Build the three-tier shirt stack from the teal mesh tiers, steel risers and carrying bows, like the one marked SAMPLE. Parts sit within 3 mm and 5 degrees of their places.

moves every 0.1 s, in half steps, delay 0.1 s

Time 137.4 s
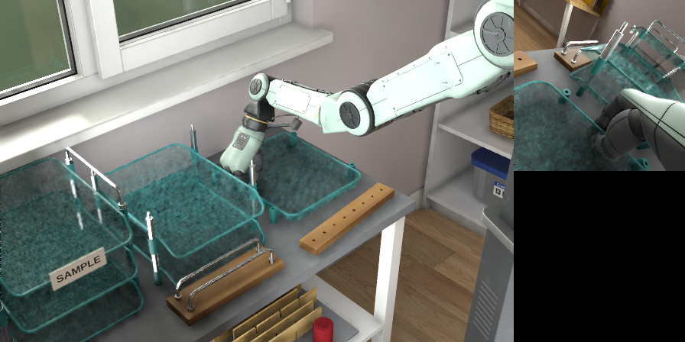C533 R489746606507600506434509426000t520545648i528563650m505561648r484559645e553664564

R512500509514500486500
R513500511520500482500
R513500511521500478500
R513500511522500476500
R513498511522500476500
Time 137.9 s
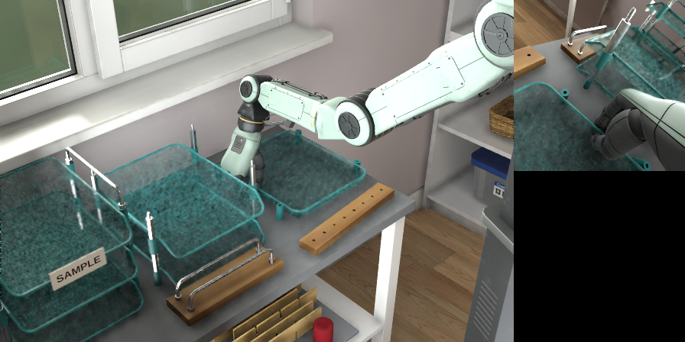C533 R493746609523595521437531429000t520544648i528562650m505561648r484559645e551667559

R509498510523502474500
R508498507523502474500
R506498507521504474500
R504498506518504475500
R504492506516502480500
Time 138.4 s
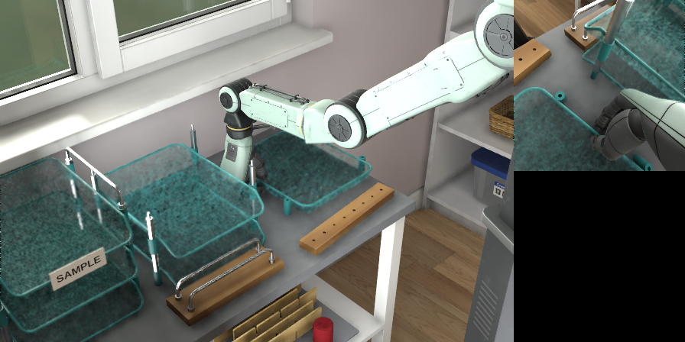C533 R496746613545581538446559440000t520543648i528562650m505561648r484558645e545666555

R506484507512502485500
R510478508507502492500
R510478508
R509486505
hold
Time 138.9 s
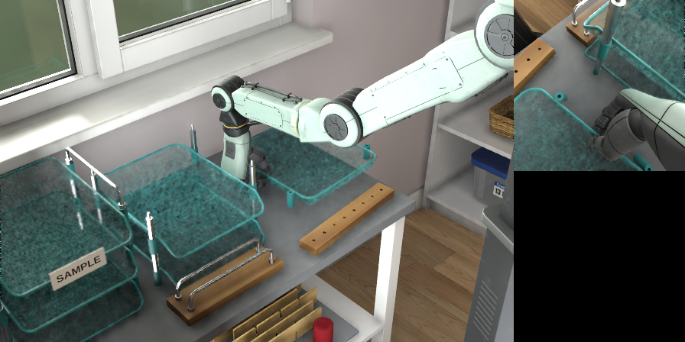C533 R499741615552574542450567445000t520543648i528562650m505562648r484559645e543665555

hold
R498498499501500496500
hold
R501498498503500497500
Rt500517495m501498500r500499500
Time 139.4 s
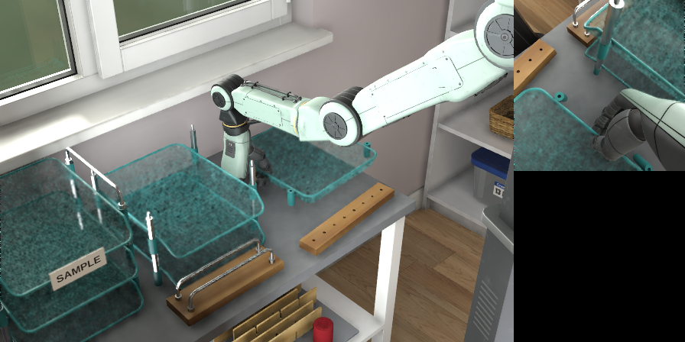C533 R499741615553574542451567444000t520543648i528562650m505561648r484559645e543664555

hold
hold
R500488500e498488499
R500472500e498472499
R500458500e498462499
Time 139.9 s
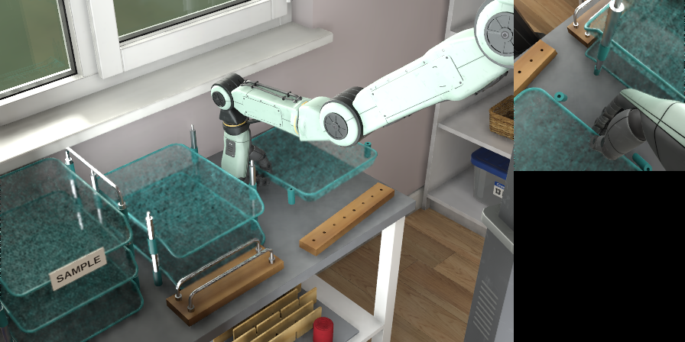C533 R499739615553573543451567445001t520542649i528563650m506562649r483559646e543664554

R501448498e501462498
R501448498e501462498
R500456500e498458499
R500460500e497458501
R500464500e497458501
